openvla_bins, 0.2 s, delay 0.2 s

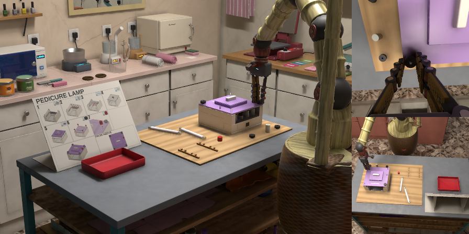R 391 -85 2501, 0 95 33, -67 -24 70, 25. Base. Camera 844, 0 -95 -31

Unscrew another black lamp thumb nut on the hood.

128 128 127 127 44 100 36 128 128 128
